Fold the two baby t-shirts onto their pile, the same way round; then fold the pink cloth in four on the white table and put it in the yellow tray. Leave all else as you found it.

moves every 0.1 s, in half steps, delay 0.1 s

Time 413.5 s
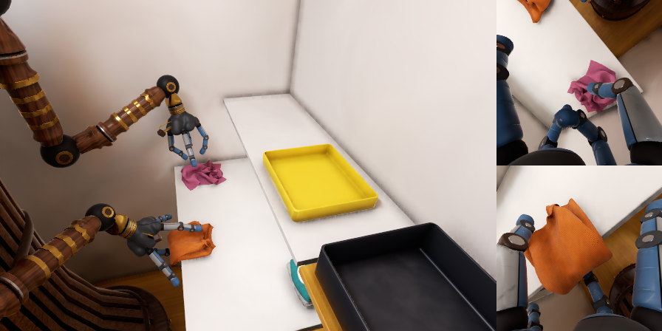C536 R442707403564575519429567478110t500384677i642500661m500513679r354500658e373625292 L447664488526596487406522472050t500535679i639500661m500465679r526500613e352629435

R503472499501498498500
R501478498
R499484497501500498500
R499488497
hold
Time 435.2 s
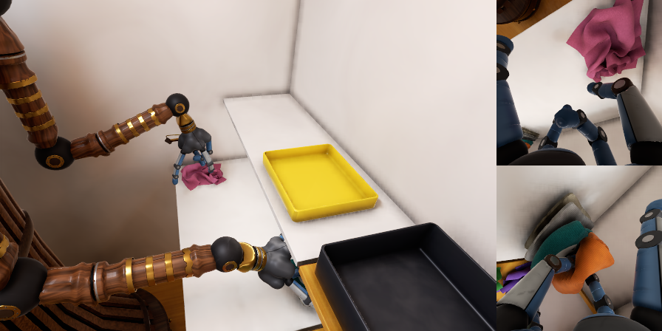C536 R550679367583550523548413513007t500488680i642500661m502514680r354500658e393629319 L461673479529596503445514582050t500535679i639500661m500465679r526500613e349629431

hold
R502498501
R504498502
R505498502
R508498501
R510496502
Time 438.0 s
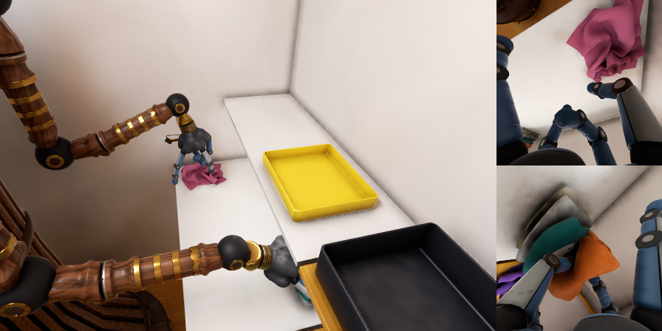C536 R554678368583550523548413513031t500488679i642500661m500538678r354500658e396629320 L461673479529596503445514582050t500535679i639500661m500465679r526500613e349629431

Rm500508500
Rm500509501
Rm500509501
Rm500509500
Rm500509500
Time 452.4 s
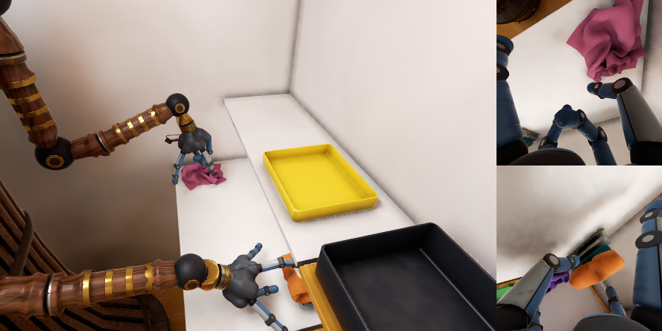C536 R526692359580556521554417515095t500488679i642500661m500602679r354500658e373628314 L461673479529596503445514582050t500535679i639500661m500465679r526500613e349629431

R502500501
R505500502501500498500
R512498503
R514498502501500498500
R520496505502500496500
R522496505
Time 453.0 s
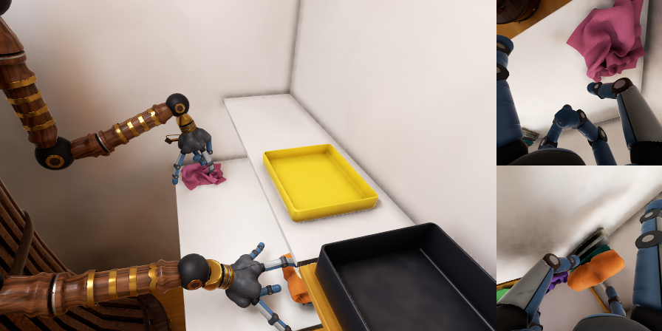C536 R529692360581555522553417515095t500488679i642500661m500602679r354500658e376628315 L461673479529596503445514582050t500535679i639500661m500465679r526500613e349629431

R524498506501500498500
R522496505501500498500
R515486505
R508480501
R505474502
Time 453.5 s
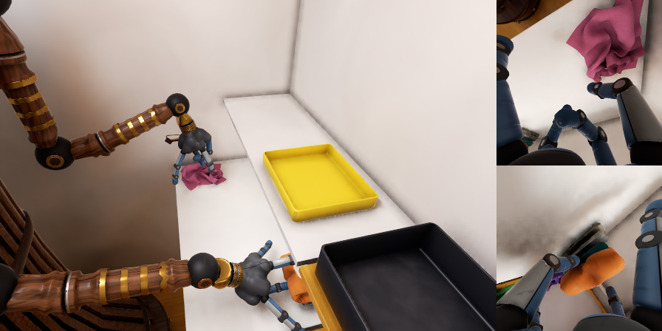C536 R535690362581554522552416514095t500488679i642500661m500602679r354500658e380629316 L461673479529596503445514582050t500535679i639500661m500465679r526500613e349629431

R504472502
R504472502
R504474500
R508478501
R510486502
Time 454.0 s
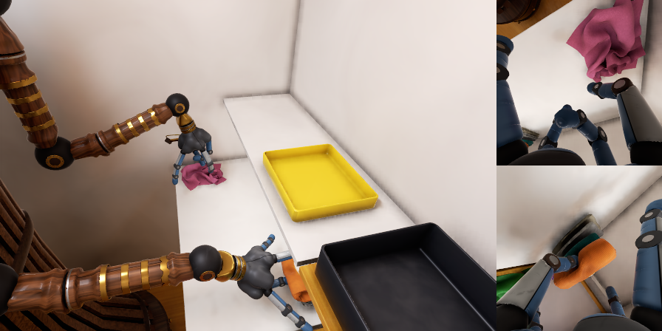C536 R536684362581554522552416514095t500488679i642500661m500602679r354500658e381629316 L461673479529596503445514582050t500535679i639500661m500465679r526500613e349629431

R510490502
R506494501
R502496501
hold
hold
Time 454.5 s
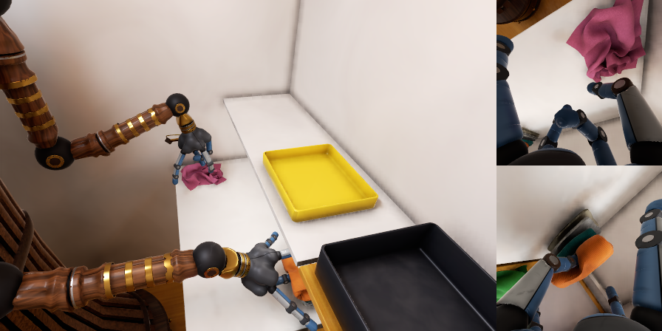C536 R538681363581554522552416514095t500488679i642500661m500602679r354500658e382629316 L461673479529596503445514582050t500535679i639500661m500465679r526500613e349629431

hold
Rt500503500m500487503
Rm500486503
Rt500502500m500489503
Rm500494503
Rm500494503
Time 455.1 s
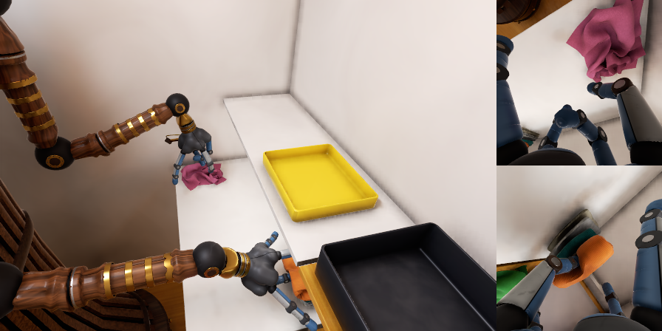C536 R538681363581554522552416514080t500490679i642500661m500589682r354500658e382629316 L461673479529596503445514582050t500535679i639500661m500465679r526500613e349629431

Rm500492502
Rm500490502
Rm500490502
Rm500491502
Rm500490501
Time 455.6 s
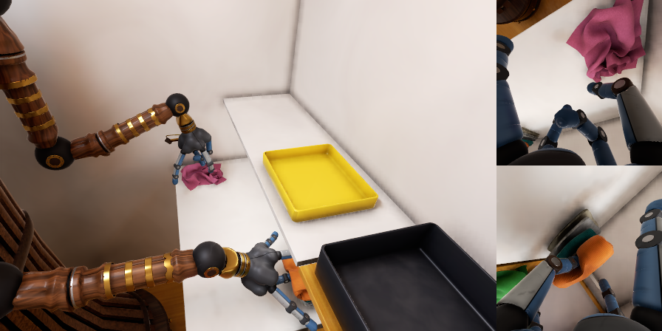C536 R538681363581554522552416514066t500490679i642500661m500576686r354500658e382629316 L461673479529596503445514582050t500535679i639500661m500465679r526500613e349629431

Rm500490501
Rm500490501
Rm500490501
Rm500490500
Rm500489500
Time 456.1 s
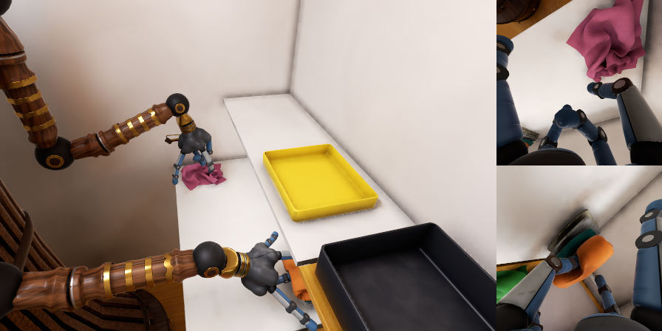C536 R538681363581554522552416514051t500490679i642500661m500561687r354500658e382629316 L461673479529596503445514582050t500535679i639500661m500465679r526500613e349629431

Rm500490500
Rm500490500
Rm500490499
Rm500490499
Rm500490499
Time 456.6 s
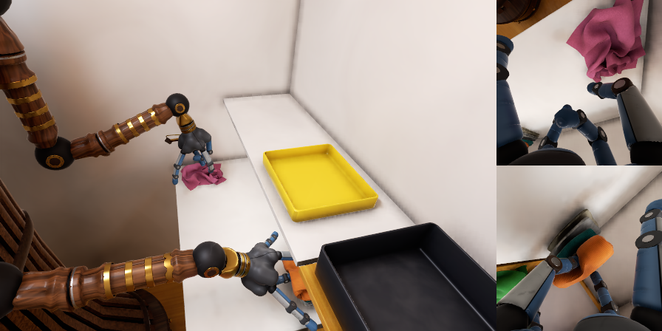C536 R538681363581554522552416514036t500490679i642500661m500546687r354500658e382629316 L461673479529596503445514582050t500535679i639500661m500465679r526500613e349629431

Rm500490499
Rm500490498
Rm500490498
Rm500490498
Rm500491498
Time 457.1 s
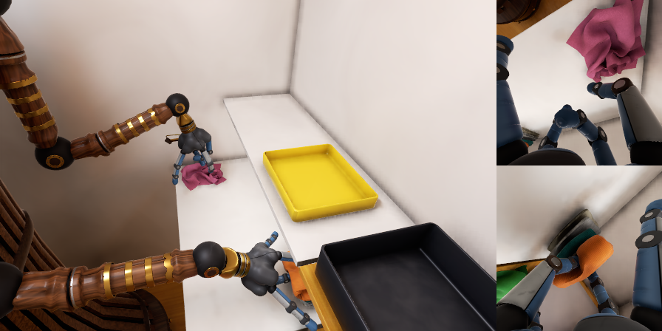C536 R538681363581554522552416514021t500490679i642500661m500531684r354500658e382629316 L461673479529596503445514582050t500535679i639500661m500465679r526500613e349629431

Rm500491498
Rm500490497
Rm500490497
Rm500490496
Rm500490496
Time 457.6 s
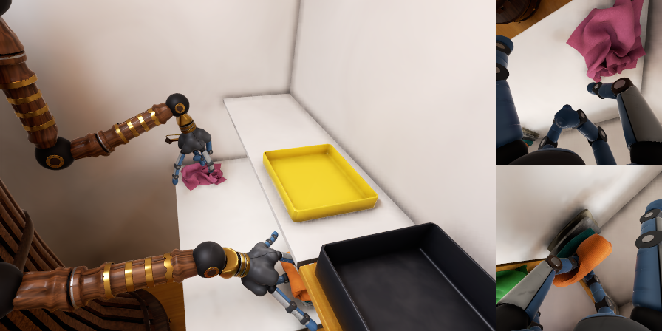C536 R538681363581554522552416514009t500490679i642500661m500518681r354500658e382629316 L461673479529596503445514582050t500535679i639500661m500465679r526500613e349629431

Rm500491496
Rm500491496
hold
Rm500493497
hold
Rt500506497
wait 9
R500492500502500496500
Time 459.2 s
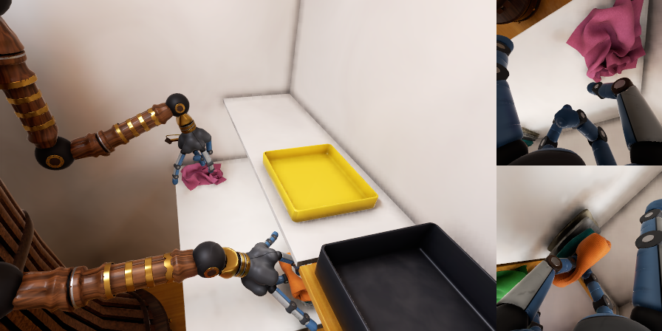C536 R538681363581554522552416514003t500489679i642500661m500512679r354500658e382629316 L461673479529596503445514582050t500535679i639500661m500465679r526500613e349629431

R500486500501500494500
R500480500501500492500
R502474501502500490500
R505470502504500486500
R509464504506500483500
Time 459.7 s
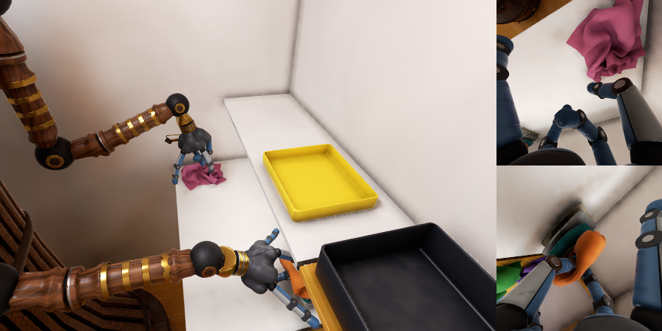C536 R540676363586546523545411512003t500489679i642500661m500512679r354500658e381629316 L461673479529596503445514582050t500535679i639500661m500465679r526500613e349629431

R512464503506500483500
R514464504504500482500t500505497
R515466505504500482500
R517466506506500483500
R520468505506500483500
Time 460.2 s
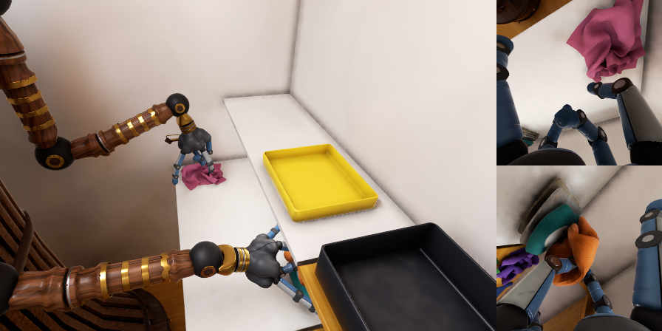C536 R544666365592531525530405508003t500490679i642500661m500512679r354500658e381629317 L461673479529596503445514582050t500535679i639500661m500465679r526500613e349629431

R522468505504500482500
R525472507505500485500
R527474508504500486500
R527476508502500490500
R530478507501500492500
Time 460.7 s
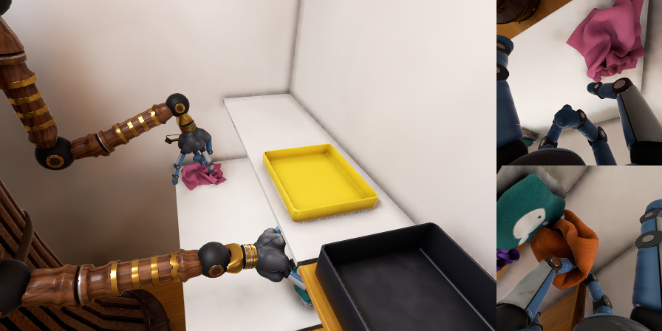C536 R552658367595518526517402505003t500490679i642500661m500512679r354500658e386629319 L461673479529596503445514582050t500535679i639500661m500465679r526500613e349629431

R531482509501500492500
R533486508
R535490509501500498500
R536494512
R535496509
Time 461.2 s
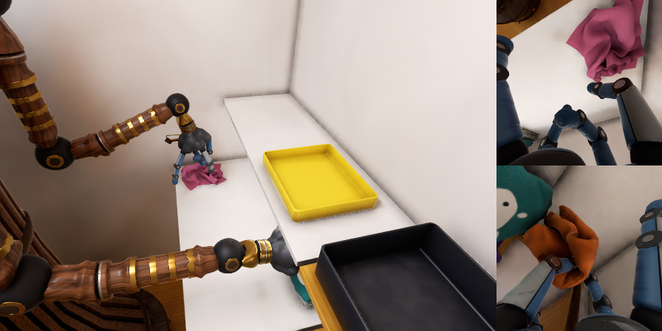C536 R561655370596514526514401504003t500490679i642500661m500512679r354500658e394629321 L461673479529596503445514582050t500535679i639500661m500465679r526500613e349629431

R535496509
R530498507
R524498506
R517498506
R511498505
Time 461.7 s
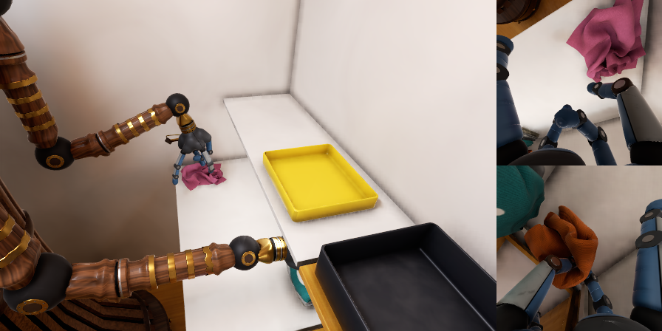C536 R570655372596514526514401504003t500490679i642500661m500512679r354500658e405628322 L461673479529596503445514582050t500535679i639500661m500465679r526500613e349629431

R505498502
hold
hold
hold
hold
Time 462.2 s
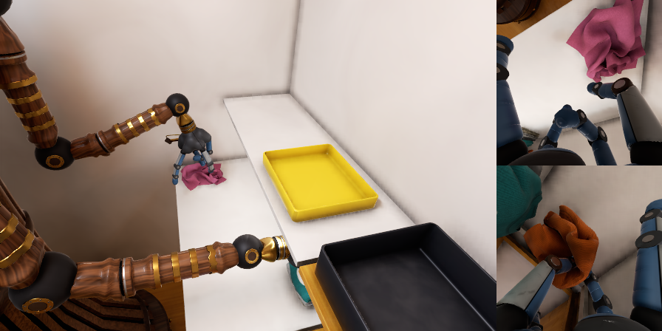C536 R571655373596514526514401504003t500490679i642500661m500512679r354500658e406628322 L461673479529596503445514582050t500535679i639500661m500465679r526500613e349629431

hold
hold
hold
hold
hold
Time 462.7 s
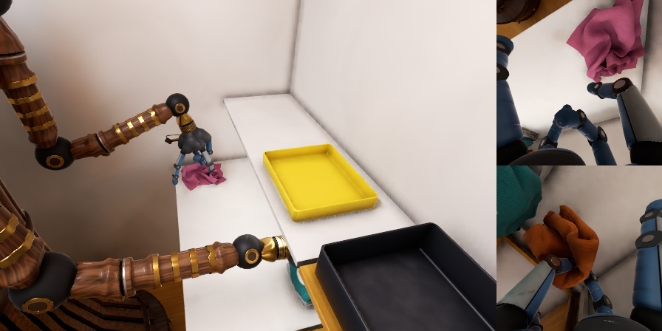C536 R571655373596514526514401504003t500490679i642500661m500512679r354500658e406628322 L461673479529596503445514582050t500535679i639500661m500465679r526500613e349629431

hold
hold
R496500498
R493506497
R491510496
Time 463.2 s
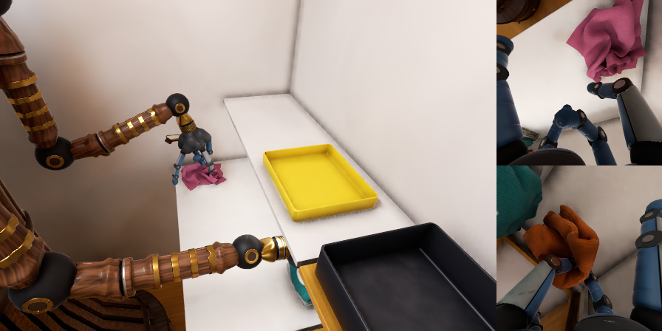C536 R570656372596514526514401504003t500490679i642500661m500512679r354500658e405628322 L461673479529596503445514582050t500535679i639500661m500465679r526500613e349629431

R489512495499500502500
R485518495500500504500
R483520494500500504500
R481522494498500504500
R478522495498500505500
